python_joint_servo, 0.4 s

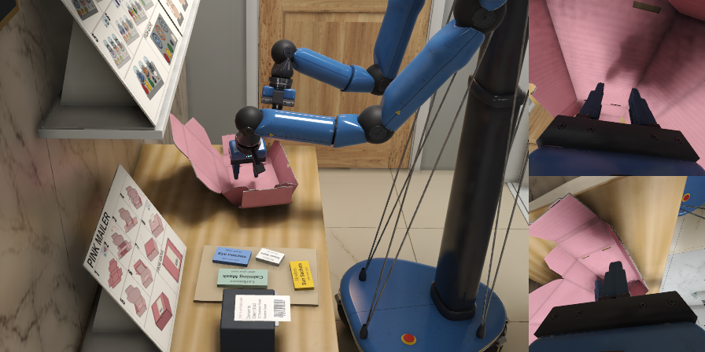R joints -3 5 112 21 -104 -65, 486 -114 105, 17 37 -92, -96 26 -7, 0. L joints -13 28 68 22 -90 -74, 588 10 43, 0 -38 -93, 100 3 -1, 46. Torso joints 715. Base. Camera 795 1629 1061, -13 -83 -53, -99 15 1
right.servo_j([-0.056, 0.085, 1.951, 0.375, -1.813, -1.131])
right.gripper.move(0.000)
left.servo_j([-0.234, 0.485, 1.186, 0.378, -1.574, -1.287])
left.gripper.move(0.046)
torso.move(0.715)
base.move(0.000, 0.000, 0.000)

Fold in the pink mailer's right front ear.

right.servo_j([0.007, -0.089, 1.935, 0.356, -1.604, -1.169])
left.servo_j([-0.231, 0.498, 1.050, 0.381, -1.457, -1.333])
